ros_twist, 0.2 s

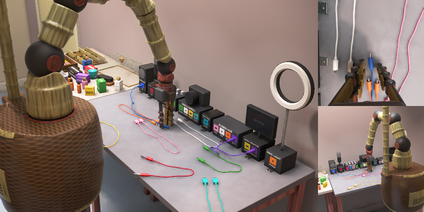R 589 45 825, -1 0 -100, -99 -10 1, 30. Base. Camera -467 -1245 1697, 56 71 -43, 78 -62 0

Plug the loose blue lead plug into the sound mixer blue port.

twist: {linear: {x: -0.006, y: -0.002, z: -0.024}, angular: {x: 0.00, y: 0.00, z: 0.00}}
gripper: {position: 0.026}
cmd_vel: {linear: {x: 0.000, y: 0.000}, angular: {z: 0.00}}
